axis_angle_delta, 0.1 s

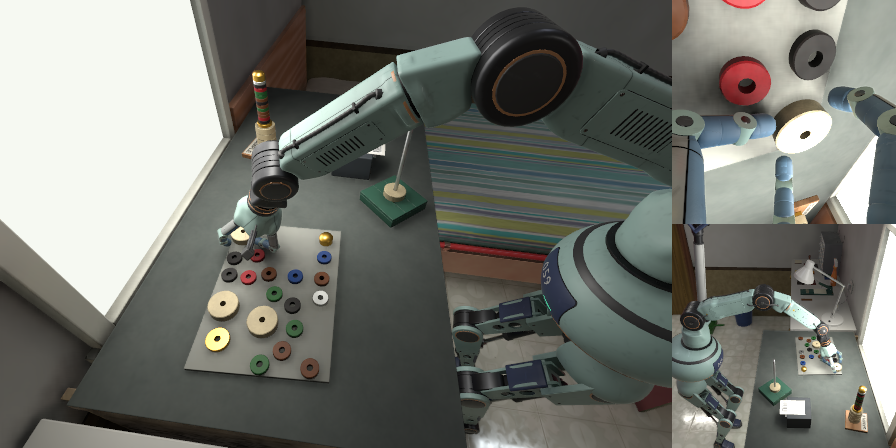R 711 57 22, 37 -13 -92, 86 -32 39, 62, tips 0 -16 133, 43 25 147, -44 25 147. Base. Camera 445 460 573, 12 -66 -74, -97 -24 5

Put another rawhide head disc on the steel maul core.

position: 0.0 0.0 0.0; gripper: 4.8; thumb: 0.0 0.0 0.0; index: -1.0 -0.6 0.0; middle: 1.1 -0.6 0.0
base: 0.0 0.0 0.0
